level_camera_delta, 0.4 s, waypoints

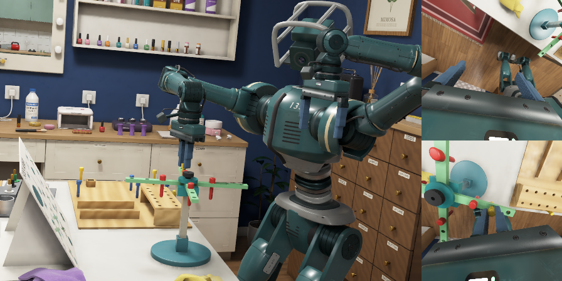R -42 362 1615, 0 100 0, -62 0 78, 15. L 284 185 1352, 0 100 0, -54 0 84, 110. Base. Camera 603, 2 17 98, 100 -10 0

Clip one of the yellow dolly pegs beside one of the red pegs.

R500509500500500500485
